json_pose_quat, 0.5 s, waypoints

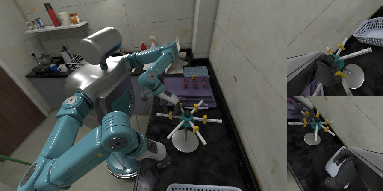R 489 -309 312, -24 -9 -97, 84 47 -26, 52, tips 15 14 124, 21 80 125, 4 80 125. L 473 -11 244, 2 -2 -100, -98 -19 -1, 12, tips 15 -32 125, 24 -59 126, 7 -60 126. Base. Camera 620 -475 766, -42 66 -62, 89 44 -14
{"right": {"position": [0.489, -0.309, 0.312], "rotation": [0.083, -0.503, -0.854, 0.103], "gripper": 0.052, "thumb": [0.015, 0.014, 0.124], "index": [0.021, 0.080, 0.125], "middle": [0.004, 0.080, 0.125]}, "left": {"position": [0.473, -0.011, 0.244], "rotation": [0.003, 0.770, -0.638, 0.014], "gripper": 0.012, "thumb": [0.015, -0.032, 0.125], "index": [0.024, -0.059, 0.126], "middle": [0.007, -0.060, 0.126]}, "base": [0.000, 0.000, 0.000]}

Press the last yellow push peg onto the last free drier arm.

{"left": {"position": [0.472, -0.008, 0.272], "gripper": 0.023, "thumb": [0.015, -0.027, 0.124], "index": [0.024, -0.066, 0.126], "middle": [0.007, -0.066, 0.126]}}
